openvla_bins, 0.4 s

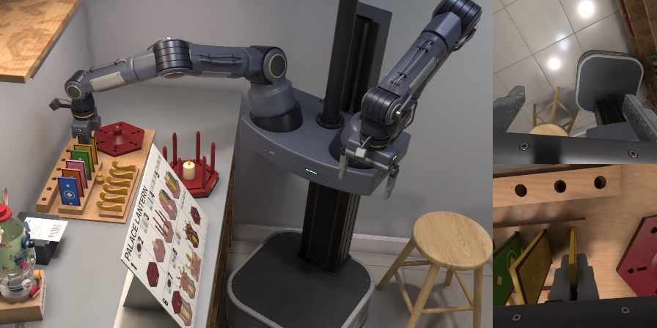R -484 -50 1971, -5 78 62, 8 -62 78, 4. L 285 47 1552, -5 78 62, -82 -39 43, 110. Base. Camera 1292, 5 -78 -62

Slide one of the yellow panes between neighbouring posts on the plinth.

129 114 117 128 127 127 1 128 128 128 128 128 128 255 128 128 128
